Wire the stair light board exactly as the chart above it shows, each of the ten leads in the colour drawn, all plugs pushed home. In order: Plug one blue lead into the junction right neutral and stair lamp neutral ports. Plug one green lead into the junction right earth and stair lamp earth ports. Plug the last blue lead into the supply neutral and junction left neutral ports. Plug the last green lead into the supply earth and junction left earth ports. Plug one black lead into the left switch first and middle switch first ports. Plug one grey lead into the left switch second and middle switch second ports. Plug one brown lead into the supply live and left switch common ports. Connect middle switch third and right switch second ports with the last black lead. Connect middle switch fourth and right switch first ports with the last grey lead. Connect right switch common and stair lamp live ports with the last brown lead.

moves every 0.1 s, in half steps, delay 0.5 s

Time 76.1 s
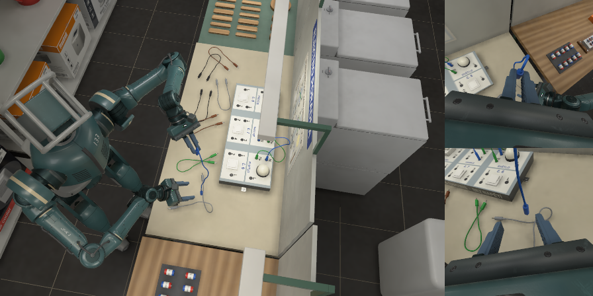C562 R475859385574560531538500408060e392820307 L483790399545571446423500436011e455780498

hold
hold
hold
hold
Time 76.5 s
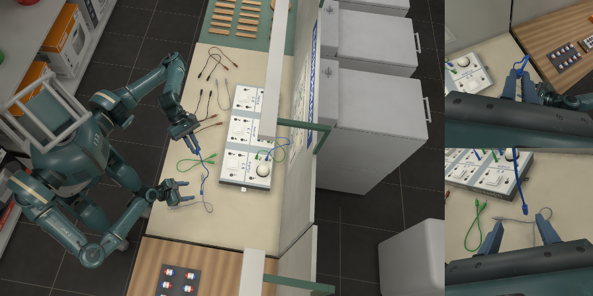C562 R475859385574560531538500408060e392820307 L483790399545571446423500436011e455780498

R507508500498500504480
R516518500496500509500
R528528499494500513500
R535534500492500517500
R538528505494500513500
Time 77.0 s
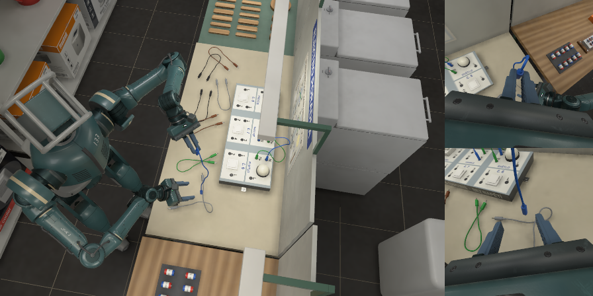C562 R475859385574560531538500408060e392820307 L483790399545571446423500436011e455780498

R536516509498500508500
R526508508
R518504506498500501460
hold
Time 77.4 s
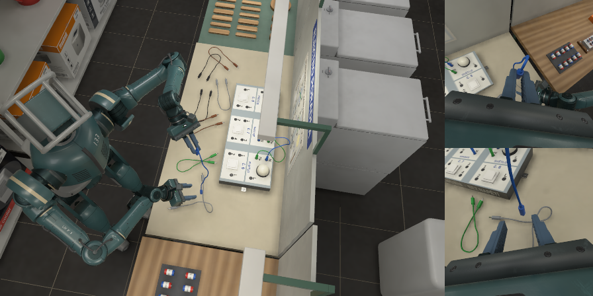C562 R480864385568568528538500408040e397817312 L483790399545571446423500436011e455780498

R503500501
hold
hold
hold
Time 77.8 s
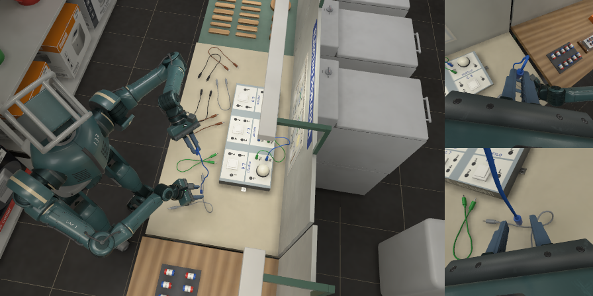C562 R486866387565571527538500408040e400816317 L483790399545571446423500436011e455780498

R499500498 L500502500
R491496489501502502500 L503508501501500502500
R481492477503504505500 L508516502502502503500
R464486456504508510500e477484455 L515528505505506509500
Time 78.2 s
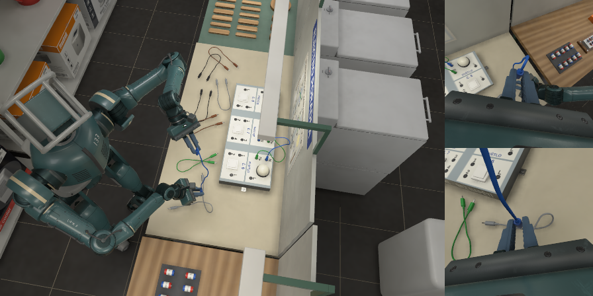C562 R487867387565571527538500408012e401816318 L483790399545571446423500436011e455780498

R449482440506512513500e465478439 L519542507506510513500
R436476422509514518500e454472429 L522554510508512516500
R430472412510516520500 L524564509510514517500
R431462414510516520500 L518576503510514517500
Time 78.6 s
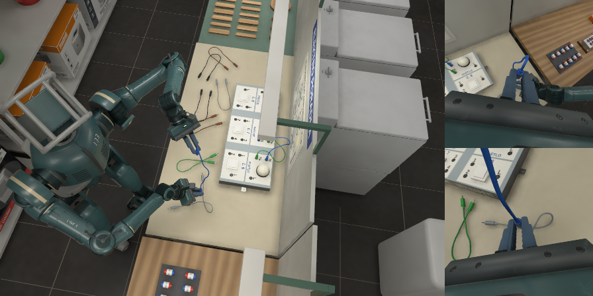C562 R485866385564572527537501407011e399816315 L484792399543572446422499437011e455780498

R435454418508518521500 L511586495509514518500
R446442423505518520500 L502596487507514519500
R454434429505518520500 L492604479506514517500e512512485
R462434441506516517500 L490600476506514513500e515512482
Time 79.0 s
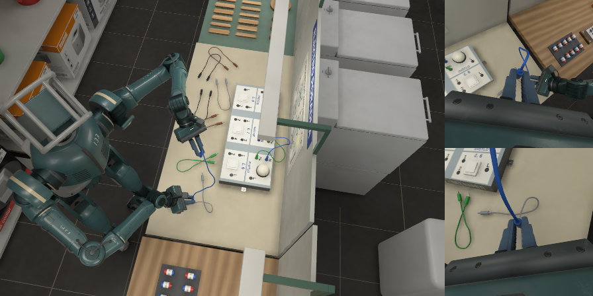C562 R472861369558578525527510404011e389810300 L488803401530580447418493444011e455784499

R471442452504514514500 L489586478505512511500
R479458466502510511500 L491566485504508510500
R486472478501506506500 L494542490501504506500
R494486490 L497518495
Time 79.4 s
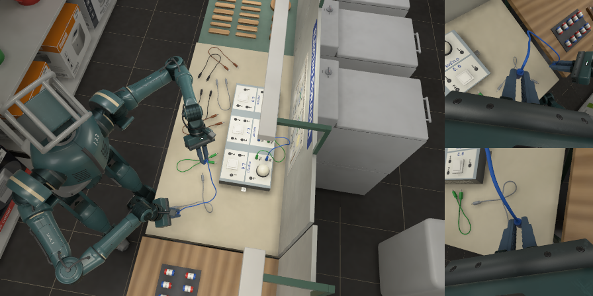C562 R460849352550584522512518402011e377802289 L488824399512585450414484452011e458788496

hold
hold
hold
R500500500 L500500500
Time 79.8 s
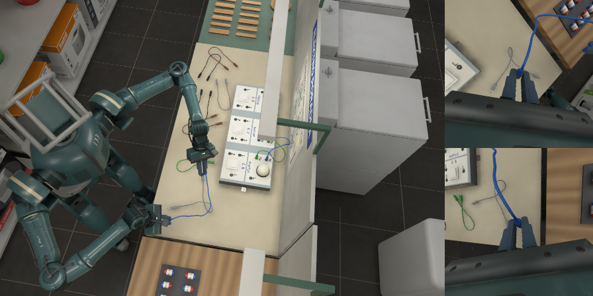C562 R455840345545587520503521402011e372797285 L486837395503587451412480457011e460791493

B500502501
B501505504
B501510507
B502514510
B502517512
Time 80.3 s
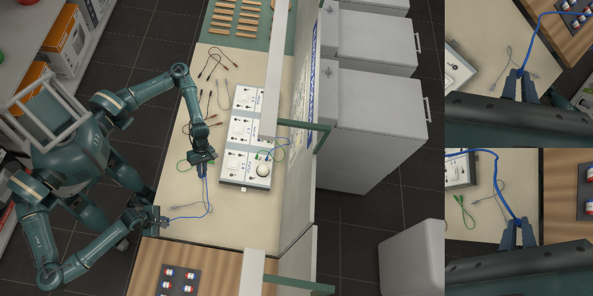C562 R454839344545587520502521402011e372796285 L486839395503587451412479458011e460791493

B503521515
B503524517
B503527520
B503530522
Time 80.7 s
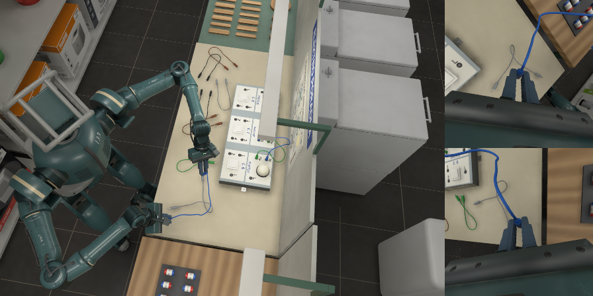C562 R459839350544587521505521402011e376796288 L489839402504587451413479456011e461791498

B503532523
B504534524
B504536526
B504537527
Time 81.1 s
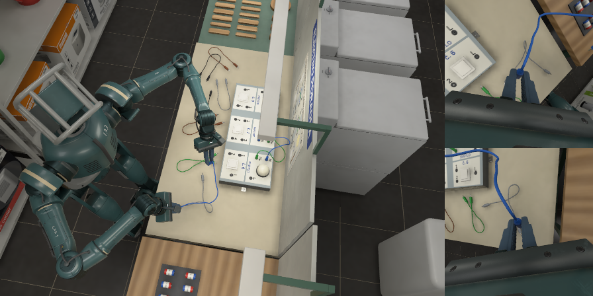C562 R468839364543587524510521403011e389796298 L496839418507587452415479451011e463791511

B504538528
B504539528
B504539528
B504538527
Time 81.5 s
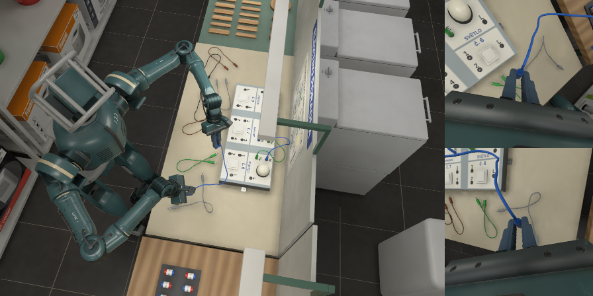C562 R481839385541587527517521404011e406796312 L504839440510587452419479445011e464791531

B504537527
B504536526
B504535525
B504533524
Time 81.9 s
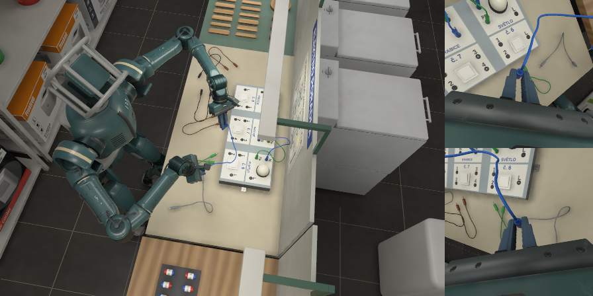C562 R491839407539587530525521405011e424796331 L511839463514587453424479439011e463791553

B504531522
B503528520
B503525518
B503522516
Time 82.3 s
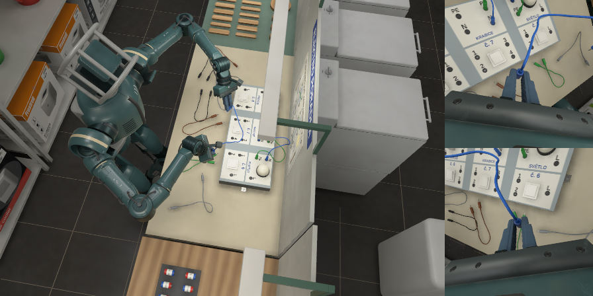C562 R501839433536587533533521408011e440796349 L516839491518587454429479432011e461791574

B502519514
B501515511
B501511508
B501507505
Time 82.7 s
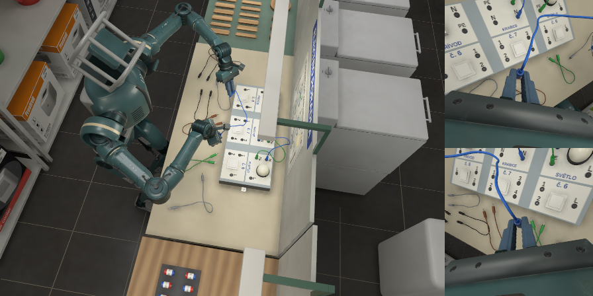C562 R507839451534587535538521410011e451796364 L518839510521587456434479428011e458791590

hold
hold
hold
R512500504 L513502499
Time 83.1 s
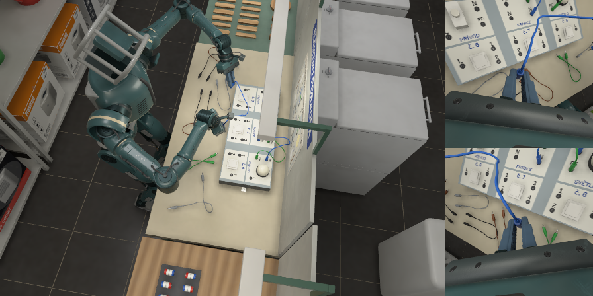C562 R509839460533587536541521411011e456796373 L518839519522587456436479426011e456791599

R525502510500502500500 L532504502502498499500
R544504518500504500500 L553508503503498498500
R562506525502506499500 L575508503505496497500
R581506533503508498500 L598512503506496499500
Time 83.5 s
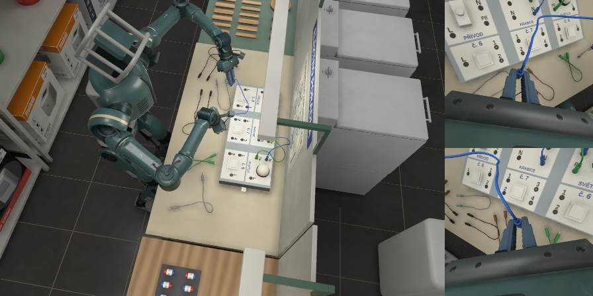C562 R509839461533587536541521411011e457796374 L519839520522587456436479426011e456791600

R590508536503510498500 L610516503506494499500
R593512537502510496500 L610522500506494494500
R590520539501508494500 L605526499505496492500e550508439
R581532540498506489500 L590538494503498489500e543512443
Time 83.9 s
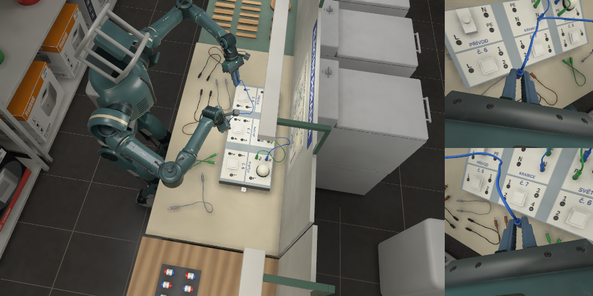C562 R518839465534587536539522410011e461797380 L529840521524588459437482425011e462791595

R569546540498504485500 L575550489500498484500
R557556535496502479500 L557560486496498479500
R546564533494500475500 L543566483494500475500
R536568527490500473500 L532568483492500472500
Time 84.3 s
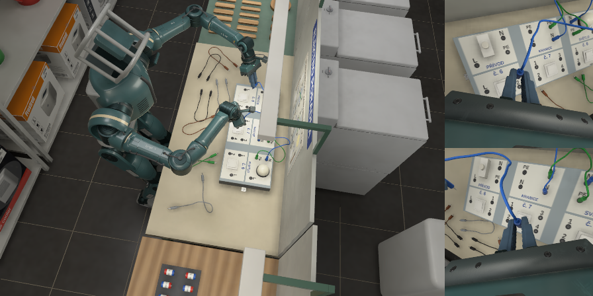C562 R540843474538586535533523408011e469799396 L555846521528589463439487422011e475793582

R527566521489500471500 L525564487489500471500
R521554515490498473500 L519552489489500474500
R520542509494498478500 L516540488491500477500
R519528507496500486500 L515528486493500485500
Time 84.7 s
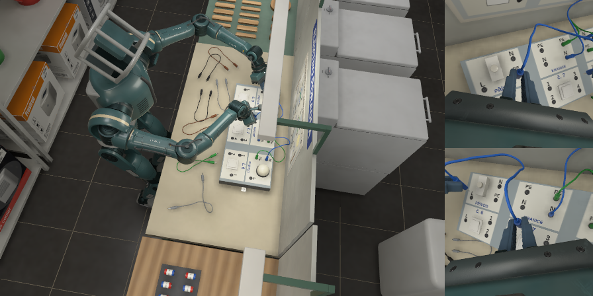C562 R550854481549581532534516407011e472805408 L565857518539584461438493422011e479799575

R517518508498500492500 L516520488498500492500
R513508506 L513510490
R509504504 L507504493
R506500501
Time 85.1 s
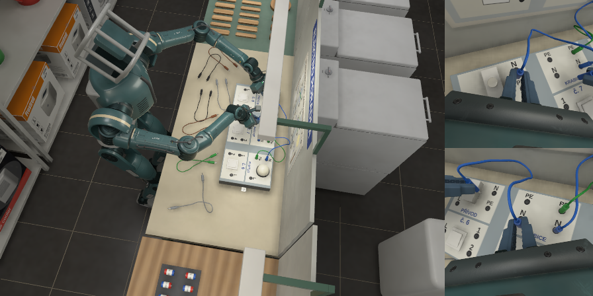C562 R556866484563573526536502407011e471812414 L570869515554572456437499423011e478808575

R503500501
hold
hold
hold
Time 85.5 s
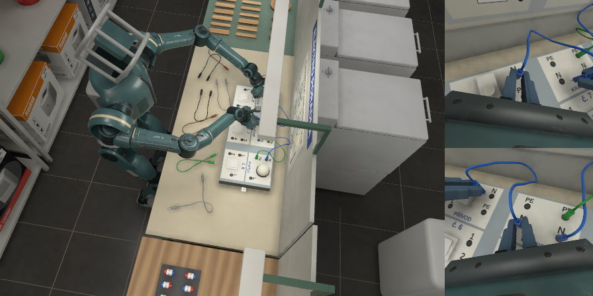C562 R559869485566571526536500407011e471814418 L573872513556569455437501423011e479811572

hold
hold
R499500503 L501500502
hold
L500500500
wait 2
R501502502 L502500499
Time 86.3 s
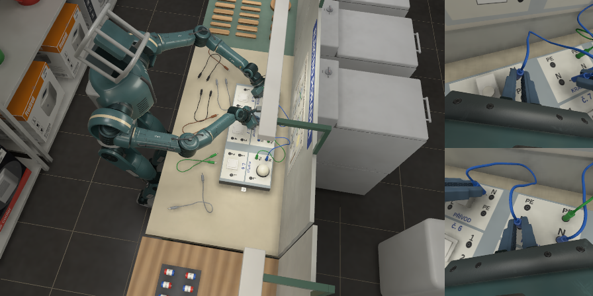C562 R559869485566571526536500407011e471814419 L573872513556569455437501423011e479811572

R504504502 L504504495499500503500
R505506504 L506508494500500504500
R505506504501500502500 L506508494502500503500
R504508502 L504508495
R501510502 L501508497
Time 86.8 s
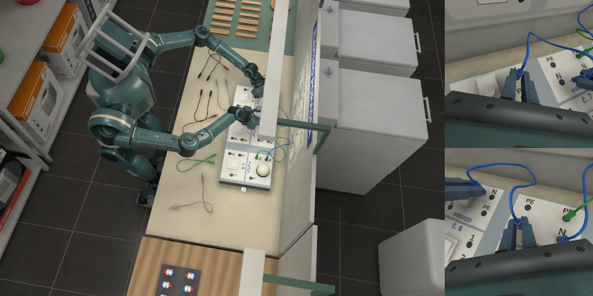C562 R559869486566571526536500407011e471814419 L573872513556569455437501423011e479811572

R501512502 L501510502
R501510502 L501510502
R500510500 L500510500
R499512498 L499510498
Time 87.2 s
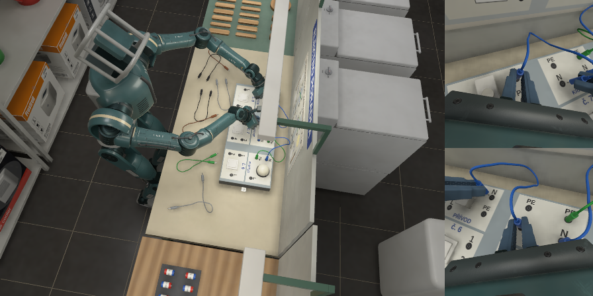C562 R560870486565571526536501407011e471814421 L574873511554571455437500423011e481812569

R500512500 L500510500
R500512500 L500510500
R500510500 L500510500
hold
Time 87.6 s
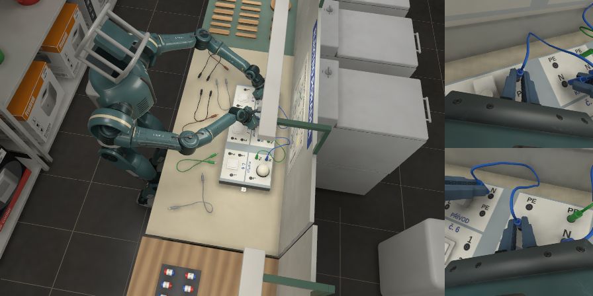C562 R560873487565571526536501407011e471816423 L574875512554571455437500423011e481813568

hold
hold
R500518500 L500518500
R499526498 L500528500502500503500
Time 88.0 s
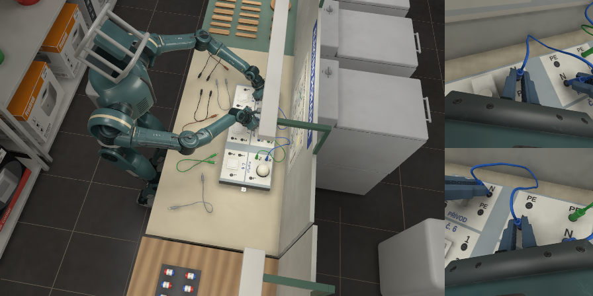C562 R560874487566571526536501407011e471817423 L574877512555571455437500423011e480814568

R499526498499502503500 L498530501
R499528498 L496532500503500505500
R498532497497500507500 L496536500
R498534497 L496540500504500507500
R498532497 L494540501505500509500
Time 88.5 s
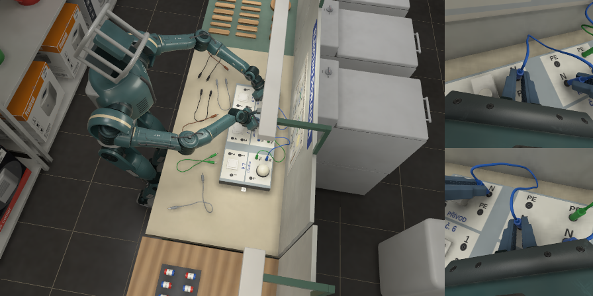C562 R560875487566570526536501407011e470818424 L574878512555571455437500423011e480815567

R498532497497502507500 L494538501
L494540501
hold
hold
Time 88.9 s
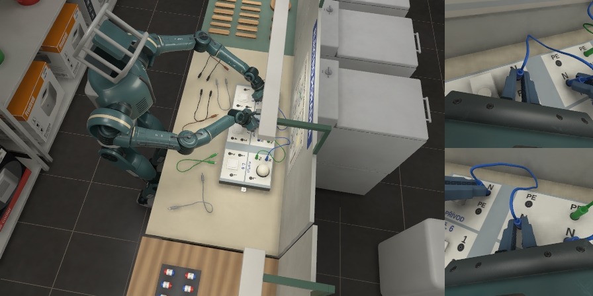C562 R560877487566570526536501407011e470818424 L574879512555570455437500422011e480816567

R501518497499500506500 L498522501503502505500
R502506499499500503512 L501506502499500503512
R502504499 L504502502
hold
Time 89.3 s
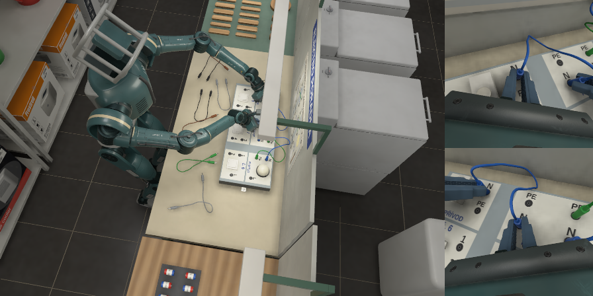C562 R560877487566570526536501407011e470819425 L574879512556570456437500422011e481816566

hold
L498498501
R496496498 L497498502
R491490496 L493490507
R481480493e502482466 L484480512
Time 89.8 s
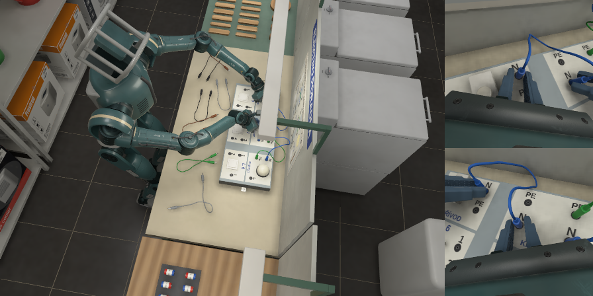C562 R561878486566571526536501407023e470819424 L575880512555571455438499422023e480816567

R472470489e505476455 L477470519
R459458483 L466458528
R448448480 L457444533500502500500
R440436476499500503500 L449434539503502501500
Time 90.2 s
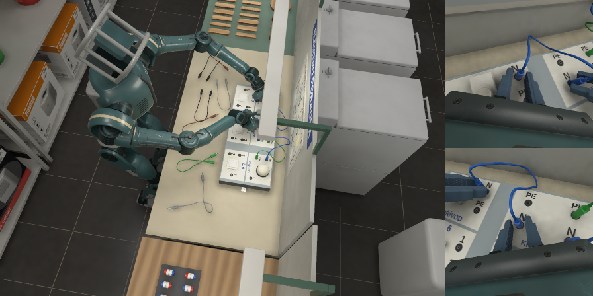C562 R560876486566571526536501407023e470818422 L574878512555571456438499422023e480815568

R436428476498500508500 L446428542505500504500
R436422476496500512500 L446424542506500510500
R440422476493500516500e497440460 L449424539509502515500e466450537
R450430479494500520500e497442476 L455430534512502516500
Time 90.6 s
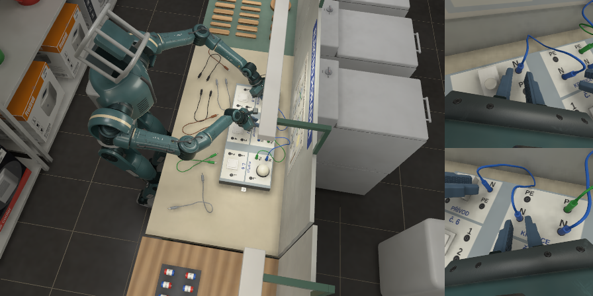C562 R551867483566571526536501407023e471812410 L567869518555571456437499422023e475808579

R460442485494500520500e499452487 L465442526512500516500e487466513
R472460489493500516500 L477458519511500514500
R481474493496500512500 L486474511508500509500
R492484498 L493484504
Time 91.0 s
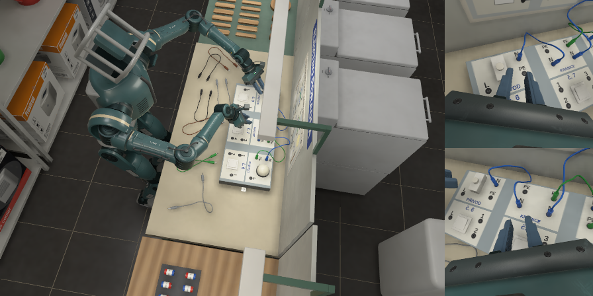C562 R539853478562575524536501407023e470802398 L557855526552575459438500422023e467798591

R497496499 L497498502501500502500
hold
hold
hold
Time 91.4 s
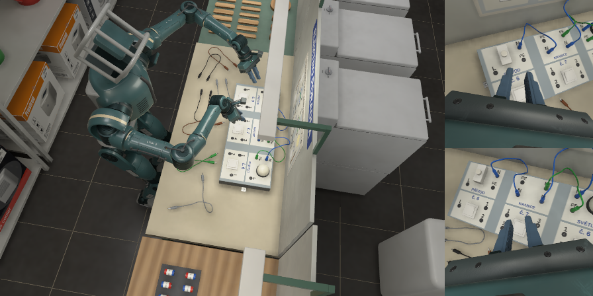C562 R531842475552583520536501407023e469794396 L550844532543583465437500422023e464792593

hold
hold
R502502499
hold
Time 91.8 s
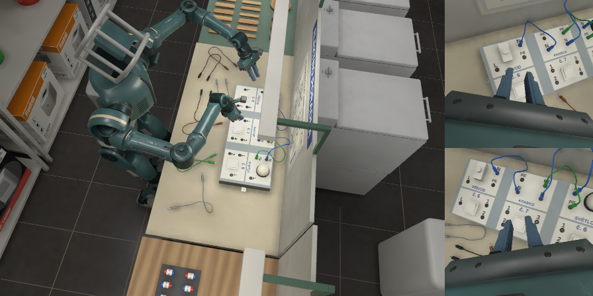C562 R531840475550584520535501407023e469793396 L549843532542584466438500422023e464792593

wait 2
B498499500
B493493500
B485486499
L498496497 B477478497
B470473497
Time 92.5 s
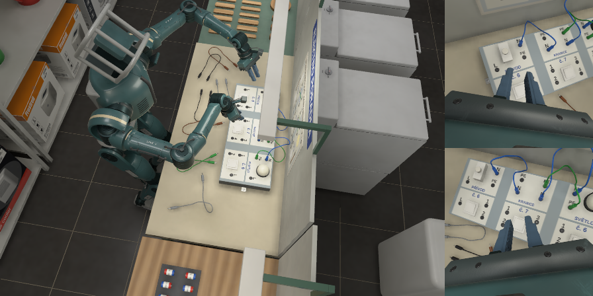C562 R531841475550584520535501407023e469794396 L549843532542584466438500422023e464792593

B467469497
B465468497
B466468496
B469471497
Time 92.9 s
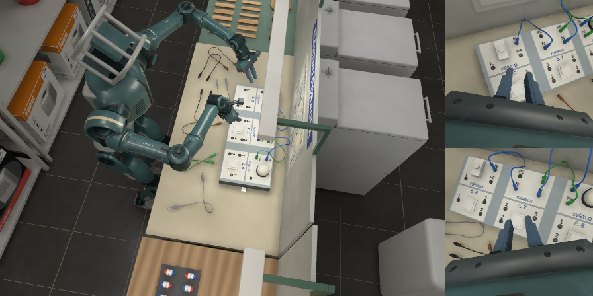C562 R523841468550584520535501406023e462794391 L541843525542584465437500422023e458792588

B474475498
B480482498
B488489498
hold
